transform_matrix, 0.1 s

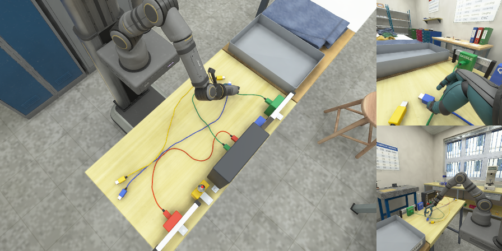R 475 195 857, -35 54 -77, 84 54 0, 19, tips 13 17 104, 12 62 105, 6 36 62. Base. Camera 682 -330 1695, -24 29 -93, 73 68 2
matrix: -0.416 0.841 -0.345 0.475 0.645 0.541 0.540 0.195 0.641 0.002 -0.768 0.857; gripper: 0.019; thumb: 0.013 0.017 0.104; index: 0.012 0.062 0.105; middle: 0.006 0.036 0.062
base: 0.000 0.000 0.000

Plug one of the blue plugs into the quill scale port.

matrix: -0.415 0.841 -0.346 0.467 0.646 0.540 0.539 0.205 0.641 0.001 -0.768 0.838; gripper: 0.020; thumb: 0.013 0.016 0.104; middle: 0.006 0.036 0.063
